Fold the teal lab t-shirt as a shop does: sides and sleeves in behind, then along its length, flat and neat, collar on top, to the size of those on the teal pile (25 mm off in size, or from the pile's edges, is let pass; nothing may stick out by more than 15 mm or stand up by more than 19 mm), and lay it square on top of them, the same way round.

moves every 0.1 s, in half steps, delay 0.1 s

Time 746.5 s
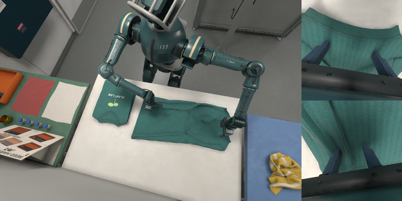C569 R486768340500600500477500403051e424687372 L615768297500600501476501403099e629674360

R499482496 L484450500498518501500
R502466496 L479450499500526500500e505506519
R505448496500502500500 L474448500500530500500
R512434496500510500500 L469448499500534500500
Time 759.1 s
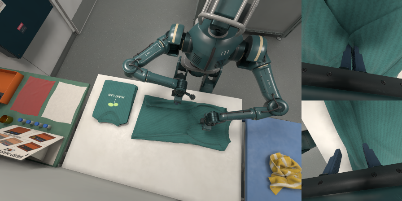C569 R534740344500600500476500403051e465670365 L582768304500600500477500403005e652687309

L499500496
hold
hold
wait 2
L499474493504500499500
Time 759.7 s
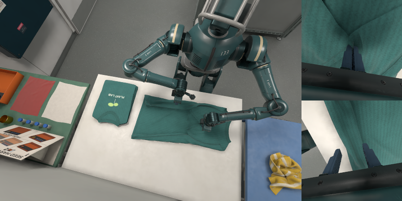C569 R534740344500600500476500403051e465670365 L581768303500600500477500403002e652687309

L498448484507500499500
L495428474506500501500
L495426471504500502500e505462496
L494422464501500504500e505456496
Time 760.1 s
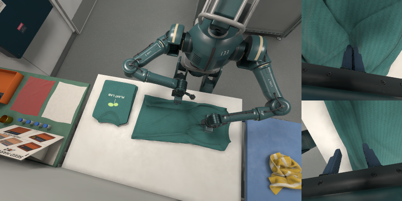C569 R534740344500600500476500403051e465670365 L581759300500600503477503403002e653683309

Re502494499 L492426458498500507500
L492434458496500508500
L492446461496500508500
L496470475
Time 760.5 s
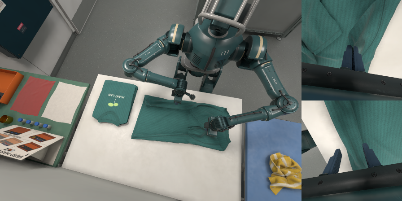C569 R534740344500600500476500403051e465669365 L579744292495600502477501403002e654675308

L498490491
hold
hold
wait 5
R525500486 L496484482497500505500
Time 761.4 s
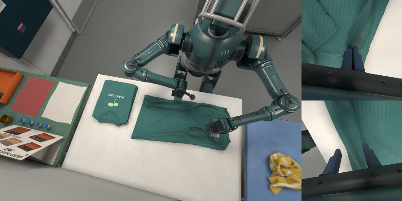C569 R534740344500600500476500403051e465669365 L579740288494600501477500403002e654673308

R551502468 L492468463493498511500
R570502456 L492462448491498512500
R576504454 L490464442490498513500
R577506450 L486468437487498515500
